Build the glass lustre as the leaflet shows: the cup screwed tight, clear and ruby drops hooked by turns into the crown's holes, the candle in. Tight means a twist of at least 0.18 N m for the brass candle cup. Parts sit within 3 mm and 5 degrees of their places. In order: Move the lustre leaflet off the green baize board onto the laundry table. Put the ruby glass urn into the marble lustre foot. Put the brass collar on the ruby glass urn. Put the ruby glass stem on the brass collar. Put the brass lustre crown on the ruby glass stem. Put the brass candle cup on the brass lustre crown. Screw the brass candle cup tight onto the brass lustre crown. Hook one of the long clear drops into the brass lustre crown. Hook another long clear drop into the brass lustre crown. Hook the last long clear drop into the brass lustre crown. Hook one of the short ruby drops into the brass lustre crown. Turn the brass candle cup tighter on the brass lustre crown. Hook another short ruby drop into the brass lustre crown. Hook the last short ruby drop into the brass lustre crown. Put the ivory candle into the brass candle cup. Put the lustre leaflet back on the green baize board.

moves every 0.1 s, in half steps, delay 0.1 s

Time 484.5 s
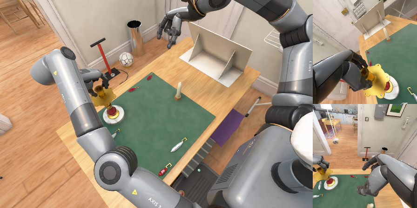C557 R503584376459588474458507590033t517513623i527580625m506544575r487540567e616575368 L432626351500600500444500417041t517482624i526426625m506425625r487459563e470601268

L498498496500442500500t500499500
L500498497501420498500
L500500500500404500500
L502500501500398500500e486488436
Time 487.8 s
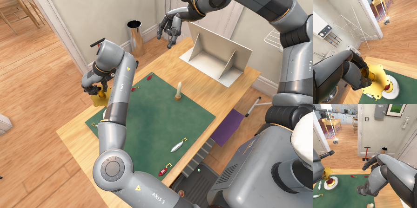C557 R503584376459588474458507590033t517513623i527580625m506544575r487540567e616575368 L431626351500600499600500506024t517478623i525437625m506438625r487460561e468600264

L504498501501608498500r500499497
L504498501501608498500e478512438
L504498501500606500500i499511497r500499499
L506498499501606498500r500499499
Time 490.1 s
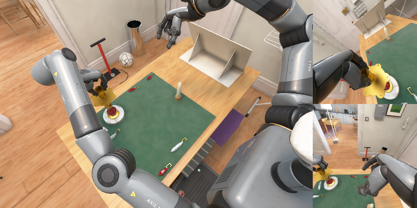C557 R503584376459588474458508590033t517513623i527580625m506544575r487540567e616575368 L432626351500600500445500417025t516478624i525436625m506437625r486457557e469602266

Lt500502500i500498500m500499500
Lt500502500i500498500m500498500
Lt501504500i501494500m500494500r500500501
Lt501505500i501490500m500489499r500501505
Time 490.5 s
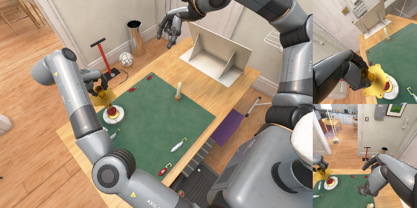C557 R503584376459588474458507590033t517513623i527580625m506544575r487540567e616575368 L432626351500600500445500417030t516480624i525434625m506434625r487458557e469602266

Lt501502500i501492500r500502506
Lt500499500m500496500r500501506
L500500500500498500500t500498500i500499499r500500505
L499500502500480500500
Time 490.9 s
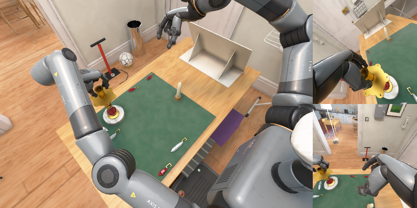C557 R503584376459588474458507590033t517513623i527580625m506544575r487540567e616575368 L432626351500600500445500416042t516482624i526425625m506425624r487460563e469602266

L499498502500458500500r500500502
L498498499500432500500r500500501
L498498499500410500500r500500501
L500498500500400500500
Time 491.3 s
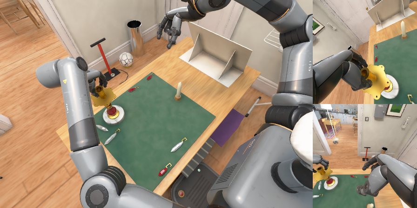C557 R503584376459588474458508590033t517513623i527580625m506544575r487540567e616575368 L432626351499600499481499402040t517481624i526425624m506425625r487460566e463606255

L502498501501396498500e490486451
L500500503501394498500
L500500503502394501500
L499500502502394501500
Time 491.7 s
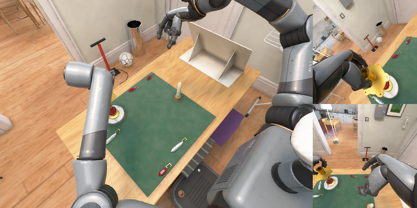C557 R503584376459588474458507590033t517513623i527580625m506544575r487540567e616575368 L431626351500600499556499417040t517481624i526425624m506425625r487460567e460604245

L498500499500394500500
L498500499498394499500e528480571
L498500499498394499500
L498500499499392502500
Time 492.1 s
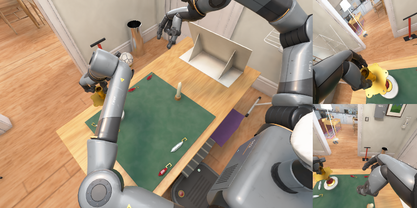C557 R503584376459588474458507590033t517513623i527580625m506544575r487540567e616575368 L431626351501600500598499481040t517481624i526425624m506425625r487460567e463601255

L501502498497394500500
L502500497498410499500
L504500498498434499500t500498500m500502500
L502500497497460500500t500494500i500504500m500505500
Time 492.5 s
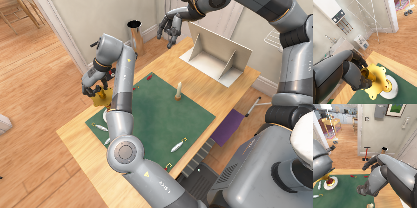C557 R503584376459588474458507590033t517513623i527580625m506544575r487540567e616575368 L430626351500600500587500550040t517481624i526425624m506425625r487460567e475600275

Lm500505500
Lt500495500i500504501m500505500
Lt500501500i500504501m500505500
Li500505500m500505500
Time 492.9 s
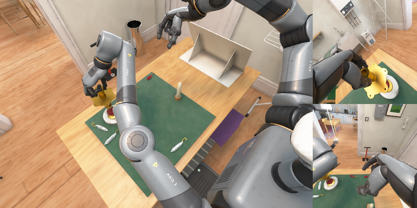C557 R504584376459588474458507590033t517513623i527580625m506544575r487540567e616575368 L431626351500600499581501559031t517478624i526429625m506431625r487460567e482600282

Li499507500m500505500
Li499507500m500505500
Li499506500m500505500
Lt500496499i500502499m500501499
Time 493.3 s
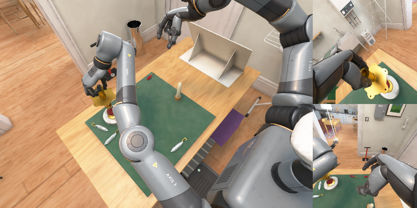C557 R503584376459588474458507590033t517513623i527580625m506544575r487540567e616575368 L431626350500600499581501559027t517480624i525436625m506437625r487460567e482600282

Lt501489498i500504498m500503498r500500499
Lt501483497i500506498m500505498r500500497
Lt501482496i499508498m500507497
L500500500500516500500r500500497e477494477
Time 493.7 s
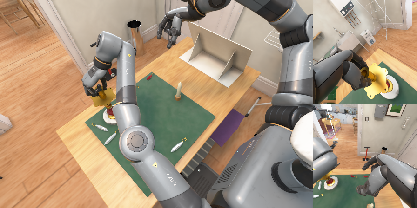C557 R503584376459588474458508590033t517513623i527580625m506544575r487540567e616575368 L431626350500600499581501559024t517477624i525436625m506437625r487460565e482600282

L500502500500536500500i499510497m500508497r500500497
L500502500501562498500r500500497
L499500502501582498500r500500497
L502500501501592498500e444500403
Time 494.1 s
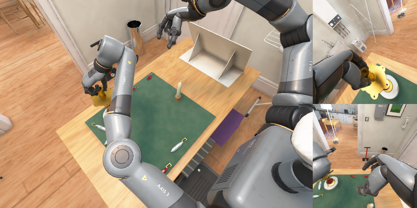C557 R503584376459588474458507590033t517513623i527580625m506544575r487540567e616575368 L431626351500600499596501528023t516477623i525437625m506437625r487460561e473600273

L502500501501594498500r500499497
L503500502500594500500
L503500502500596500500
L504500501501596498500r500499499
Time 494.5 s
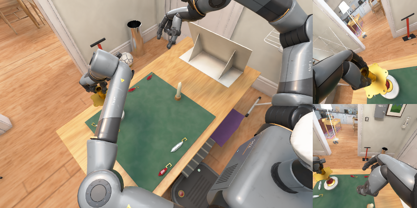C557 R503584376459588474458508590033t517513623i527580625m506544575r487540567e616575368 L431627351499600499592500460023t517476623i525436625m506437625r487459558e463601254

L504498501501596498500e486510451
L504498501501596498500
L504500501501594498500
L503500500501594498500
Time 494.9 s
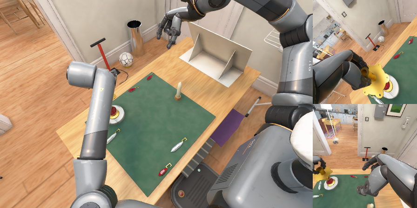C557 R503584376459588474458507590033t517513623i527580625m506544575r487540567e616575368 L431627351499600499543499410023t516476623i525436625m506437625r487458557e460603245

L504500498501594498500
L504500498501580498500
L504500501500560500500
L504500501500534500500
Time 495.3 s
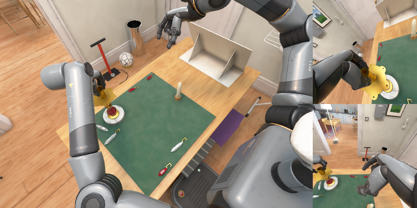C557 R503584376459588474458507590033t517513623i527580625m506544575r487540567e616575368 L432627351500600500481500402023t516476623i525437625m506437625r487458557e461606251

L503500500500514500500
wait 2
Lt502486497i499508498m500507497r500499499
Lt501494499i500503499m500503499
Lt500501500i500499500m500499500r500501500
Lt500501500i500499500r500501501
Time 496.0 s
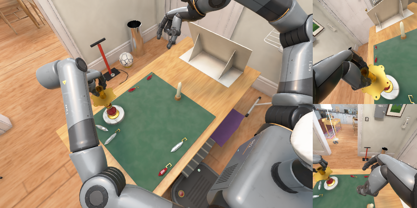C557 R503584376459588474458507590033t517513623i527580625m506544575r487540567e616575368 L432626351500600500471500404025t516478623i525436625m506437625r486457556e463606255

Lt500501500i500498500m500498500
Lt500502500i500498500m500498500
Lt500504500i500495500m500495500
Lt501506500i501491500m500490500r500501504
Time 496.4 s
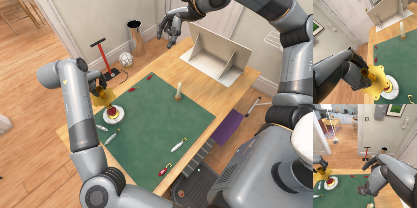C557 R503584376459588474458507590033t517513623i527580625m506544575r487540567e616575368 L432627351500600500471500404030t516480624i525434625m506434625r487458557e462606255

Lt501503500r500501505
Lt501499500m500495500r500501505
L501500498500498500500t500497500r500501505
L500498500498482499500r500501504
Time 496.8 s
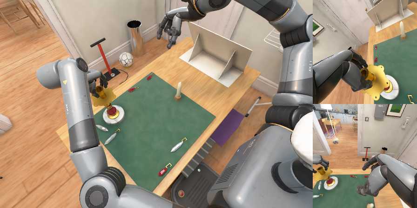C557 R503584376459588474458507590033t517513623i527580625m506544575r487540567e616575368 L432627351500600500471500404041t517483624i526426625m506425625r487459563e462606255

L500496500498460499500r500500503
L500496500500434500500e486492451
L498496499500412500500
L498496499500402500500
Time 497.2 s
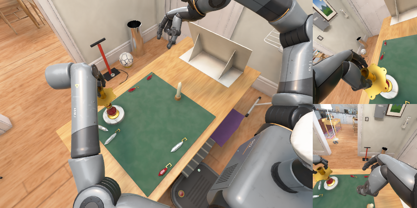C557 R503584376459588474458508590033t517513623i527580625m506544575r487540567e616575368 L432626351500600498508498400040t517481624i526425625m506425625r487460566e461605249

L499500502502400501500
L499502502502400501500
L499500502500400500500
L499500502500398500500e520478554
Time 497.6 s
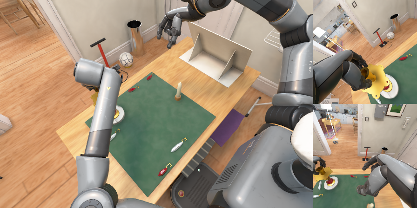C557 R503584376459588474458507590033t517513623i527580625m506544575r487540567e616575368 L431626351500600499574499433040t517481624i526425625m506425625r487460566e460602246

L500498500500398500500
L500498497497400500500
L500500497497402500500
L501502498497416500500
